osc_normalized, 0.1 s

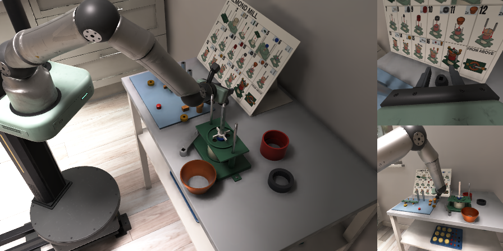R 604 320 64, 23 85 -47, 97 -26 0, 45. Camera 821 -591 806, -26 66 -71, 93 36 -1

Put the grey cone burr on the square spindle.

[0.000, 0.000, -0.013, 0.000, 0.000, -0.007, 0.18]
